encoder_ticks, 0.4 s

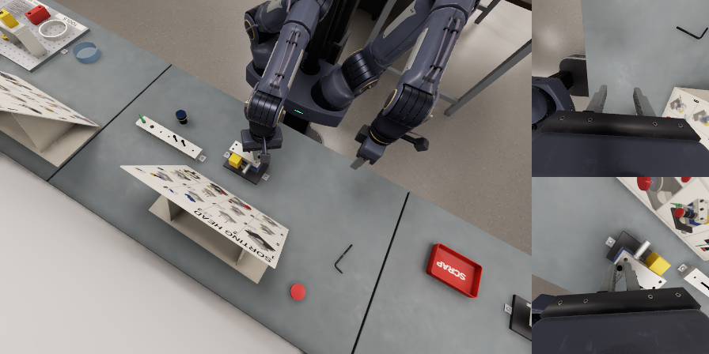R joints -61 65 -59 70 34 75 150, 508 57 968, 1 1 -100, 64 -77 0, 16. L joints -29 8 -37 97 -16 74 86, 403 319 1057, 0 0 -100, 100 0 0, 48. Torso joints 493. Base. Camera 838 204 1648, -37 -13 -92, -50 86 9
1350,2787,1378,2841,2434,2901,3758,16,1723,2137,1625,3154,1869,2888,3023,48,493,0,0,2048

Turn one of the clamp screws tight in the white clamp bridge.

1360,2773,1411,2841,2403,2891,3631,16,1723,2137,1624,3154,1869,2888,3023,47,493,0,0,2048
